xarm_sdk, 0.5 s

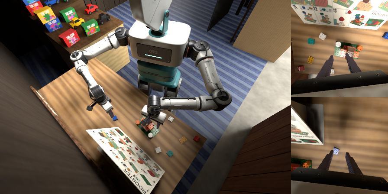R 448 -220 83, 0 0 -100, -46 -89 0, 51. L 444 99 125, 0 0 -100, -15 -99 0, 51. Base. Camera 749 195 938, -50 -22 -84, -34 94 -4
right.set_servo_cartesian([448.1, -219.6, 82.8, 180.0, 0.0, -27.2])
right.set_gripper_position(341)
left.set_servo_cartesian([443.7, 99.1, 125.3, 179.8, -0.1, -8.7])
left.set_gripper_position(341)
base.move(0.0, 0.0, 0.0)

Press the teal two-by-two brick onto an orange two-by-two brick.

right.set_servo_cartesian([448.1, -219.6, 82.6, 179.9, 0.0, -27.2])
left.set_servo_cartesian([507.2, 184.5, 90.8, 180.0, -0.2, 32.4])
